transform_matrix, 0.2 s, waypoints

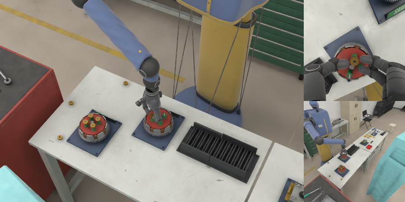R 654 86 116, 1 -1 -100, -39 -92 1, 26, tips 0 -25 158, 15 23 160, -15 23 160. Base. Camera 1534 888 1749, -46 -41 -79, -65 76 -3
matrix: 0.921 -0.389 0.006 0.654 -0.389 -0.921 -0.009 0.086 0.009 0.006 -1.000 0.116; gripper: 0.026; thumb: 0.000 -0.025 0.158; index: 0.015 0.023 0.160; middle: -0.015 0.023 0.160
base: 0.000 0.000 0.000

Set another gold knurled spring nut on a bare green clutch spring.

matrix: 0.921 -0.390 0.005 0.645 -0.390 -0.921 -0.010 0.066 0.008 0.007 -1.000 0.131; index: 0.015 0.024 0.160; middle: -0.015 0.024 0.160
